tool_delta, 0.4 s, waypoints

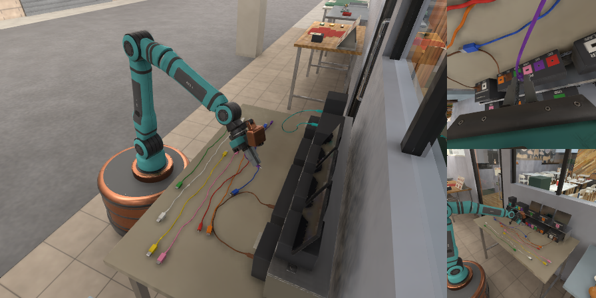R 139 672 820, 50 69 -52, 72 0 69, 12. Camera 783, 1 60 80, 100 -1 0

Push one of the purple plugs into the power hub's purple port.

R461535541469499471489
